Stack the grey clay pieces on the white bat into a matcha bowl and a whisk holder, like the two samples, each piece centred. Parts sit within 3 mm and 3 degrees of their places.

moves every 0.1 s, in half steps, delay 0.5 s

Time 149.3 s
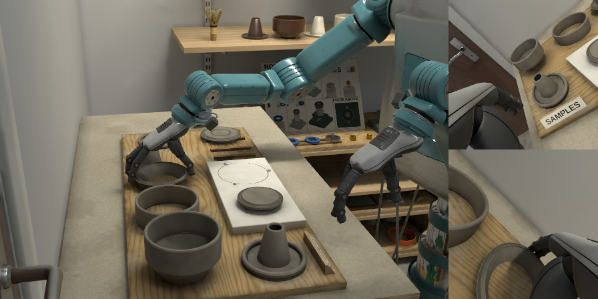C522 R462623521500600500403500476096t516478617i521617618m504615619e540581575 L558598442504600502592495540096t515512623i521394624m504394625e622604458

R556470490
R577470486500498500500
R593470479500494500500
R600474469500492500500
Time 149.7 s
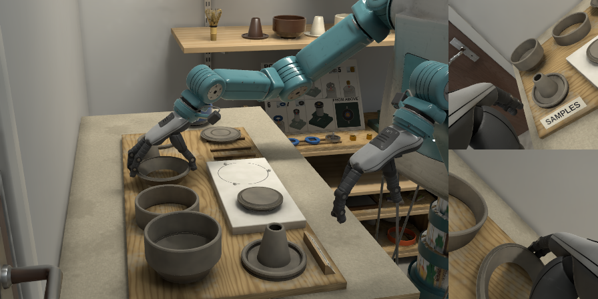C522 R464619520500600500403500476096t516478617i521617618m504615619e540581576 L558598442504600502592495540096t515512623i521394624m504394625e622604458

R600476459501494498500
R599482448501494498500
R595488437501492498500
R585494427500492500500
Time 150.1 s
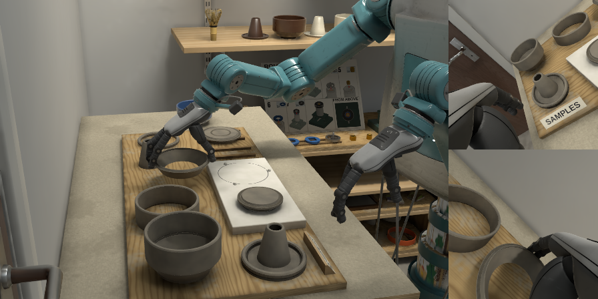C522 R477613518500600500403499475096t516478617i521617618m504615620e542582581 L558598442504600502592495539096t515512623i521394624m504394625e622604458

R576498422498494499500
R565504426498494499500e507512442
R553508435501492498500
R537514453501492498500t499505502m501495501
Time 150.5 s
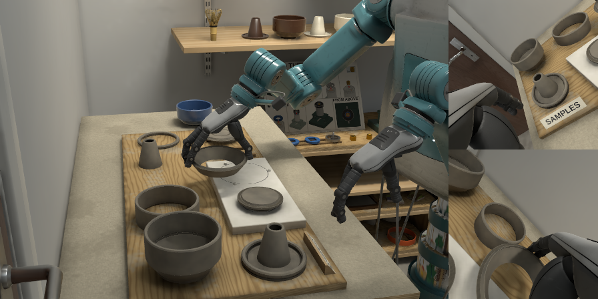C522 R498608509499600500404499470096t516478617i521617618m504615620e547587580 L558598442504600502592495540096t515512623i521394624m504394625e622604458

R523518470498494499500
R511514486
R504506495500498500500
hold
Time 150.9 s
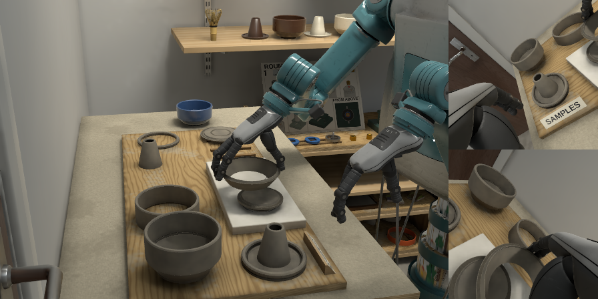C522 R513609493499600500406499466096t516478617i521617618m504615620e549591569 L559598442504600502592495540096t515512623i521394624m504394625e622604458

hold
R499506502497500500500
R499512502496500499500
R499514502496500499500
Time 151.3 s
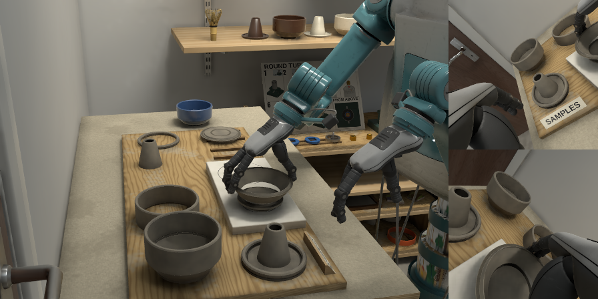C522 R517612487500600499407500463096t516477617i521617619m504614620e551592564 L558598442504600502592495540096t515512623i521394624m504394625e622604458

R500512500497500498500
hold
hold
R500500500
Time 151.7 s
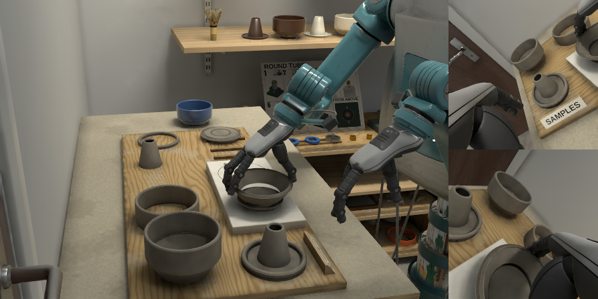C522 R517613488500600499407500462096t516477617i521617619m504614620e551592564 L558598442504600502592495540096t515512623i521394624m504394625e622604458

hold
Rt501504502i499492503m500497501
Rt499501501i500497501m500499500
Rt499500500i500501500m500501500
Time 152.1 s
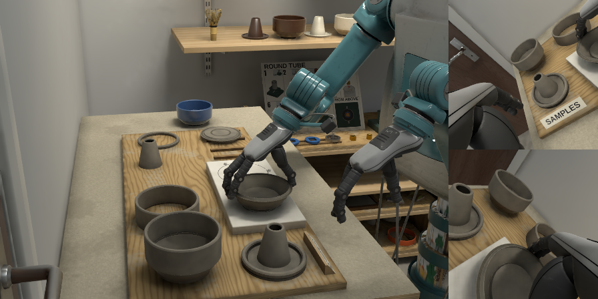C522 R517615487501600497407500462096t516477617i521617619m504614620e552593566 L558598442504600502592495540096t515512623i521394624m504394625e622604458

Rt499500499i500502499m500502499
Rt500499499i500502499m500502499
Rt501497498i500502498m500502498
Rt498494496i500506495m500506495
Rt499494496i500505495m500507495
Rt500497498
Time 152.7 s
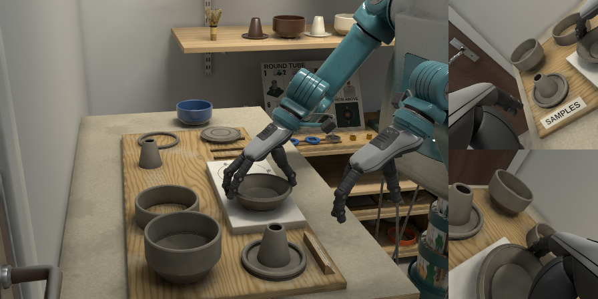C522 R517615487501600497407500462096t516476617i521619618m504616620e552593566 L558598442504600502592495540096t515512623i521394624m504394625e622604458

Ri500500499
hold
hold
R491482498
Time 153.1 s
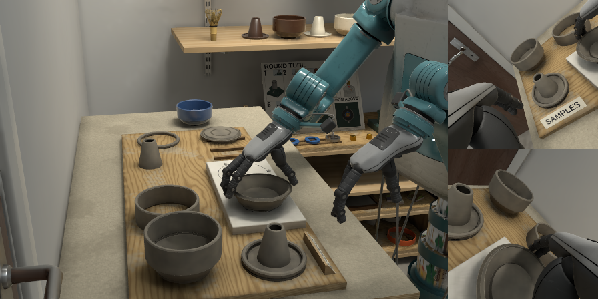C522 R517615487501600497407500462096t515471614i521623614m504620616e552593566 L558598442504600502592495540096t515512623i521394624m504394625e622604458

R475464496
R448460492
R423466488t500497497i500503498m500503497
R404476486500502500500
R393484485502504501500
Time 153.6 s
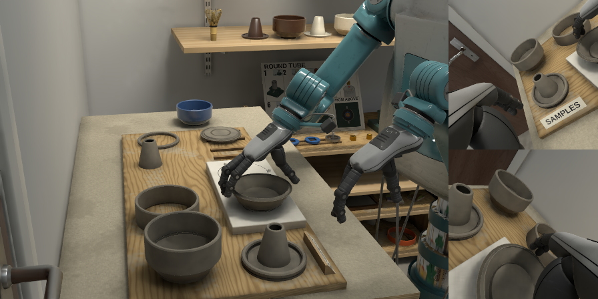C522 R517614487501600497407500462096t516470613i522624612m504624614e552593566 L558598442504600502592495540096t515512623i521394624m504394625e622604458

R388496484502504501500e461456469
R391506483500506503500e465456467
R401516486500506503500
R416522488502504504500
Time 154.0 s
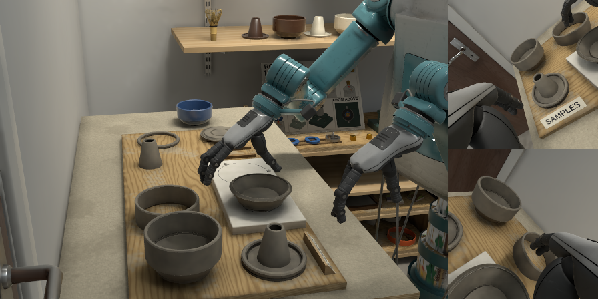C522 R505607485502600497407500462096t516468611i522625611m504625612e547589562 L558598442504600502592495540096t515512623i521394624m504394625e622604458

R439526490503504502500
R462528493
R482520496500502503500
R493508499
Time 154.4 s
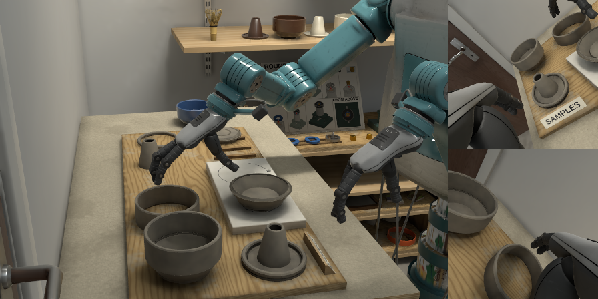C522 R482606482501600498406501466096t516467610i522626610m504627611e538580554 L558598442504600502592495540096t515512623i521394624m504394625e622604458

hold
hold
R500510500
R502520501
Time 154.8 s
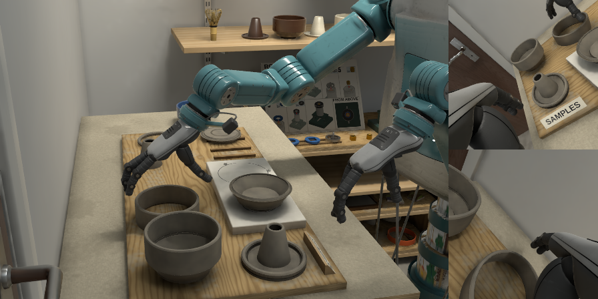C522 R470612481501600500405501468096t516467610i522626610m504627611e536574547 L558598442504600502592495540096t515512623i521394624m504394625e622604458

R502526501
R501526498
R501522498
R500518500
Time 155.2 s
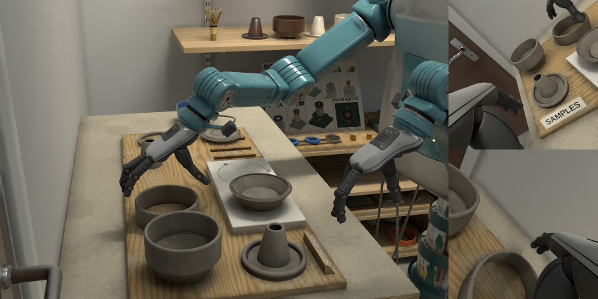C522 R470612480500600500405500468096t516467610i522626610m504627611e536574547 L558598442504600502592495540096t515512623i521394624m504394625e622604458

hold
hold
hold
Rt500506504i500494505m500495504
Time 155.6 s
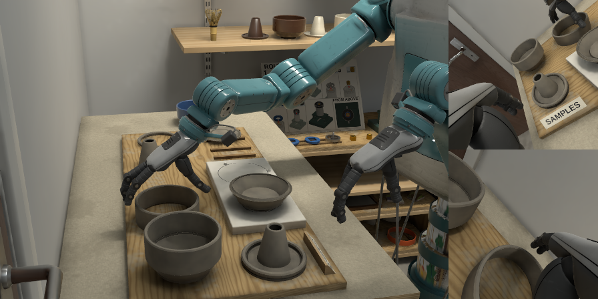C522 R470617480500600500405500468096t516467610i522626610m504627611e537575547 L558598442504600502592495540096t515512623i521394624m504394625e622604458

hold
Ri500494504m500495504
Rm500497503
Rm500498502
Rt499501501
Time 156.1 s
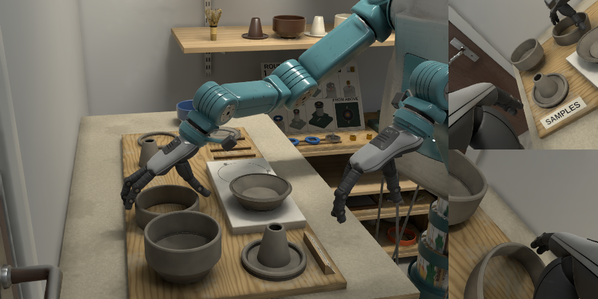C522 R470619480500600500405500468096t516467610i522626611m504627611e537576547 L558598442504600502592495540096t515512623i521394624m504394625e622604458

Rt499500500i500497501m500498500
Rt500504503i499493503m500497501
Rt500509504i499490504m500495501
hold
Rt500510504i500491504m500495502
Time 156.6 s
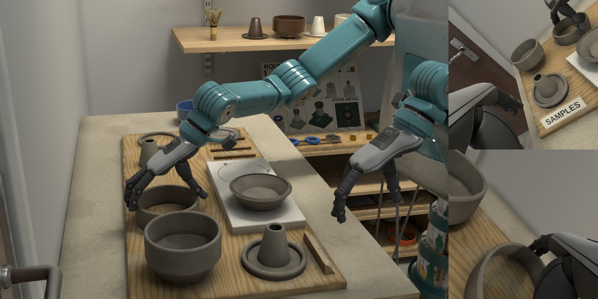C522 R470619480500600500405500468096t516473614i521619616m504620617e537576547 L558598442504600502592495540096t515512623i521394624m504394625e622604458

hold
Ri500490505m500495503
Rt500509504
hold
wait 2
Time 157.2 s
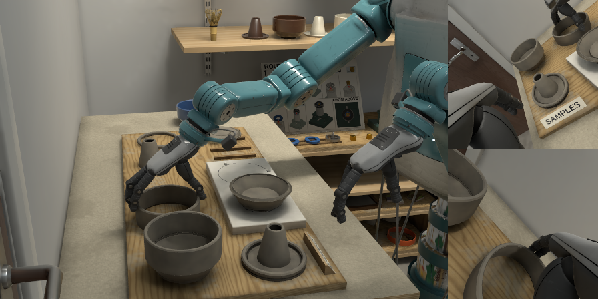C522 R470619480500600500405500468096t515476616i521616617m504616618e537576547 L559598442504600502592495540096t515512623i521394624m504394625e622604458

R500498500
R500494500
R500488500501498498500
R500480500
R503470500500498500500
R507464501
R520452503500498500500
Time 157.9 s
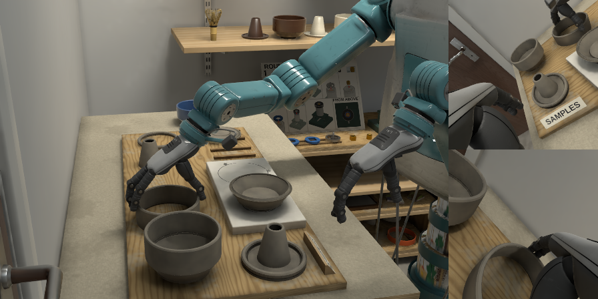C522 R470619481499600500405499468096t516477617i521616618m504616619e537576547 L559598442504600502592495540096t515512623i521394624m504394625e622604458

R536444506500498500500
R558436510500498500500t498508503
R577434512500498500500
R591442513500498500500e506514528
